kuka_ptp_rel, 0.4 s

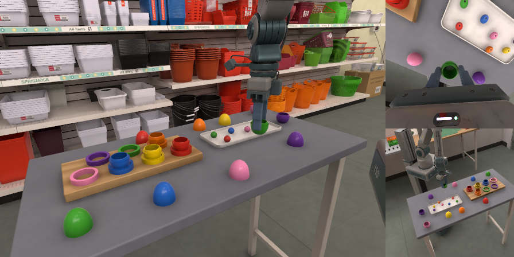R joints -10 29 -41 127 34 35 -57, 411 -167 93, 0 0 -100, 0 -100 0, 44. Torso joints 536. Base. Camera 291 424 304, 44 -82 -36, -89 -46 -4

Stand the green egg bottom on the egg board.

PTP_REL {A1 -7.08, A2 5.63, A3 -0.12, A4 -11.66, A5 0.23, A6 7.28, A7 10.96}
GRIP(41.1)
